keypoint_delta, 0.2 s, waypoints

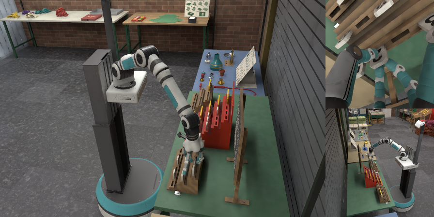R 124 977 1027, 10 99 -2, 97 -10 -23, 19, tips 0 -18 147, 113 -37 129, 11 15 147, -10 14 146, -113 -36 129. Base. Camera 1144, -2 54 84, 100 5 0

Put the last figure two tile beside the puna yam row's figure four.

R500500500505500498496501500t500503500i500501499m498498500r502498500l500500500 B500500500
